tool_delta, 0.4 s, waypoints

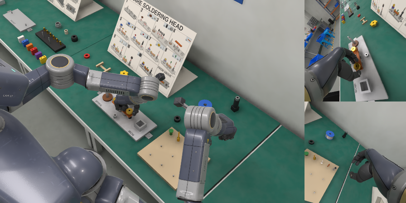R 194 905 653, 0 100 0, 74 0 67, 30, tips 15 24 124, 24 69 125, 6 69 125, -10 40 66, -22 39 59. L -94 1038 887, 0 100 0, 78 0 -63, 31, tips 15 -24 124, 24 -70 125, 6 -70 126, -10 -40 66, -21 -39 60. Base. Camera 1097, 0 74 67, 100 0 0

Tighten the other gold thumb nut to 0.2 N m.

R500500500500500500501t499500500i500501500m500501500r500500500l500500500 L500500500500500500491t500497501i500504500m500506500r500500500l500500500 B500500500
